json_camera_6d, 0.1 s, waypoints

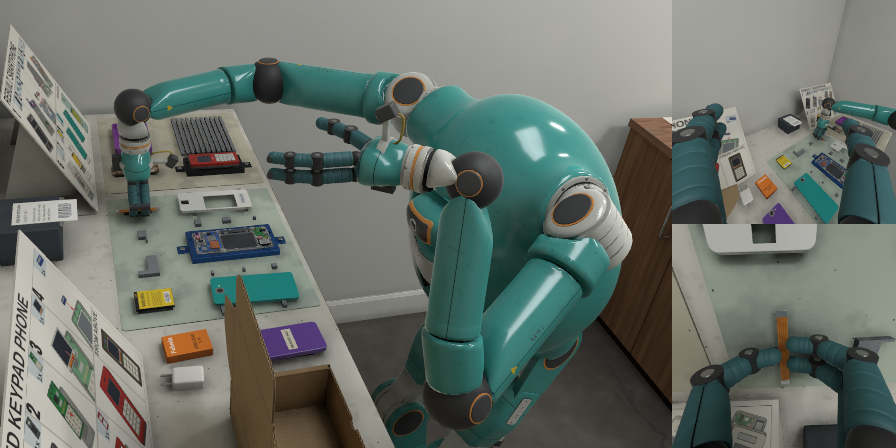R -414 -28 1528, -10 84 54, 30 54 -79, 4, tips 0 -11 129, 12 10 131, -12 10 131. L -44 -107 984, -92 -23 32, 39 -47 79, 126, tips 0 75 145, 12 -74 147, -12 -74 147. Base. Camera 846, 10 -84 -54
{"right": {"position": [-0.414, -0.028, 1.528], "rotation": [0.948, -0.080, 0.308, 0.301, 0.540, -0.786], "gripper": 0.004, "thumb": [0.000, -0.011, 0.129], "index": [0.012, 0.010, 0.131], "middle": [-0.012, 0.010, 0.131]}, "left": {"position": [-0.044, -0.107, 0.984], "rotation": [0.029, -0.851, -0.524, 0.388, -0.473, 0.791], "gripper": 0.126, "thumb": [0.000, 0.075, 0.145], "index": [0.012, -0.074, 0.147], "middle": [-0.012, -0.074, 0.147]}, "base": [0.000, 0.000, 0.000]}

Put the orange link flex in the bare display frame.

{"right": {"position": [-0.414, -0.028, 1.528], "rotation": [0.948, -0.076, 0.308, 0.299, 0.541, -0.786], "gripper": 0.000, "thumb": [0.000, -0.008, 0.129], "index": [0.012, 0.009, 0.130], "middle": [-0.012, 0.008, 0.130]}, "left": {"position": [-0.044, -0.107, 0.984], "rotation": [0.030, -0.851, -0.524, 0.389, -0.473, 0.791], "gripper": 0.126, "thumb": [0.000, 0.075, 0.145], "index": [0.012, -0.074, 0.147], "middle": [-0.012, -0.074, 0.147]}, "base": [0.000, 0.000, 0.000]}
